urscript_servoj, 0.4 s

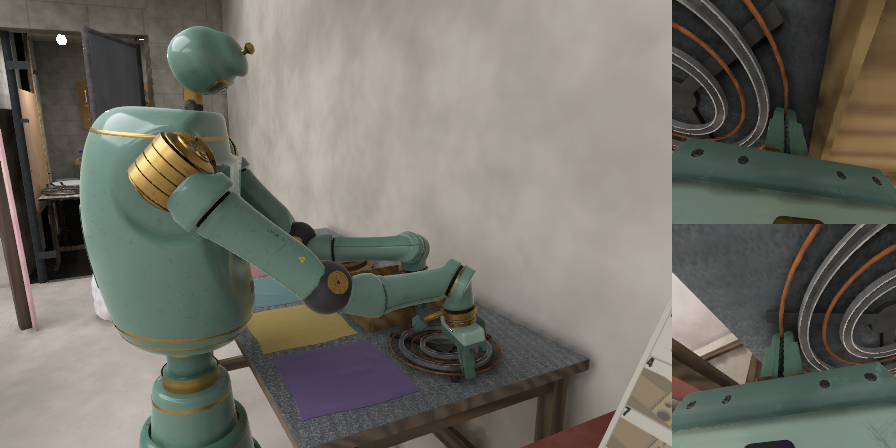R joints 51 4 -36 49 51 -92 47, 600 -143 16, 19 1 -98, -8 100 -1, 3. L joints 43 -10 -12 54 27 -100 51, 579 109 17, 18 2 -98, -8 100 0, 3. Torso joints 381. Base. Camera 223 -1004 540, 11 97 -22, 99 -12 -1
servoj([0.8854, 0.0687, -0.6281, 0.8528, 0.8860, -1.6068, 0.8162]) # right
rq_move(248) # right
servoj([0.7468, -0.1707, -0.2124, 0.9448, 0.4678, -1.7428, 0.8918]) # left
rq_move(247) # left
set_torso([0.381])
set_base([0.000, 0.000, 0.0000])

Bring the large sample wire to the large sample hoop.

servoj([0.8855, 0.0721, -0.6221, 0.8737, 0.8947, -1.6338, 0.8227]) # right
rq_move(254) # right
servoj([0.7460, -0.1737, -0.2034, 0.9650, 0.4713, -1.7685, 0.8980]) # left
rq_move(255) # left
